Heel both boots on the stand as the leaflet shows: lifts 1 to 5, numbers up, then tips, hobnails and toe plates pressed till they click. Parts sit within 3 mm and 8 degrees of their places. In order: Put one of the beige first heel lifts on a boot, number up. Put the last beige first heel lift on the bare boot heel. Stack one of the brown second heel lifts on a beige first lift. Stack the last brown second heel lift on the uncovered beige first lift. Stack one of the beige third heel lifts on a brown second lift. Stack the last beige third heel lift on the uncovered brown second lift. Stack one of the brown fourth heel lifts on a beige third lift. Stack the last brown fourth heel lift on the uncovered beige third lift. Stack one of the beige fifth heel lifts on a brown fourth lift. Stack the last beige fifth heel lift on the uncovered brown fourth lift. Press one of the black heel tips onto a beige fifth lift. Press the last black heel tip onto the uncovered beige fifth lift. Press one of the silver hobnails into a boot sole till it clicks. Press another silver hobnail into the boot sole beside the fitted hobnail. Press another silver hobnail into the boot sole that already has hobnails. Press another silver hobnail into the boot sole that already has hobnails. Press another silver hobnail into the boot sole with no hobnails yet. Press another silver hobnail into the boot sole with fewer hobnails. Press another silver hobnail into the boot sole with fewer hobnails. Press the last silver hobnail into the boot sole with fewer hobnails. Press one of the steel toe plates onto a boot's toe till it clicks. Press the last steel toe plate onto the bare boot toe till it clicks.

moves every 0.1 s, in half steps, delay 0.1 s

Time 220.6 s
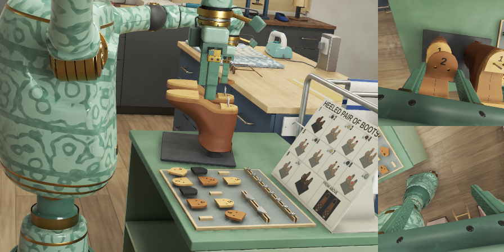C517 R515575551500600500508500400110e453516515 L544620790500600500496500400055e478567762

hold
hold
L500498500500498500500
hold
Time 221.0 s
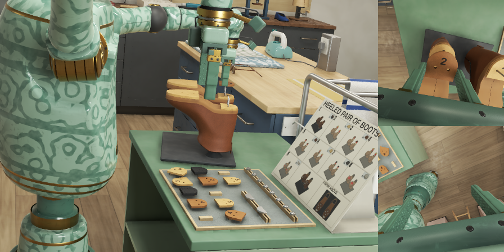C517 R515575551500600500508500400110e453516515 L544621791500600500500500400055e478567762

hold
L499500498
L499502498
L500504500501498502500e503494498
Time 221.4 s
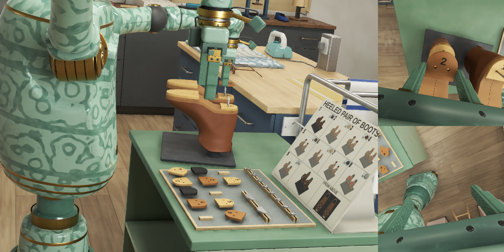C517 R515575551500600500508500400110e453516515 L544621791500600500501500400055e478567762

L501508502
L501508502
L500510500
L499510498
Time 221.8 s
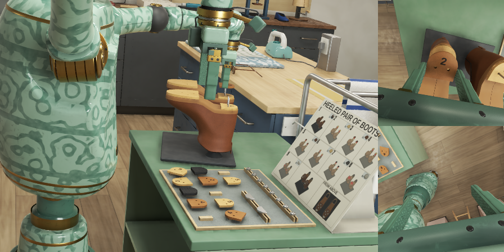C517 R515575551500600500508500400110e452516515 L545624791499600500502500400055e479567761

L499510498
L500510500
L500510500
L499510498
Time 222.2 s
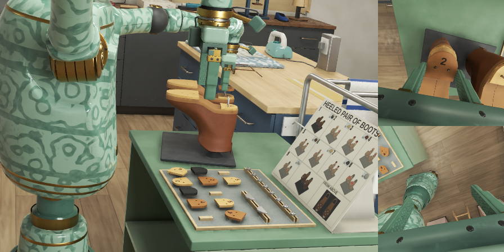C517 R515575551500600500508500400110e452516515 L545626791499600500502500400055e479568761

L497510500
L498510501
L500510500
L500510500
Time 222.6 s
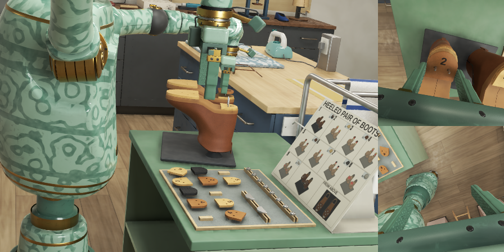C517 R515575551500600500508500400110e452516515 L544629791499600500502500400055e479569761

L500510500
L500510500
L499506498
hold
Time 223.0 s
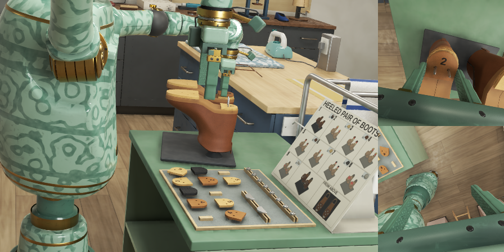C517 R515575551500600500508500400110e452516515 L545631791500600500502500400055e479570761

L498500501
hold
hold
L500500500500500500510
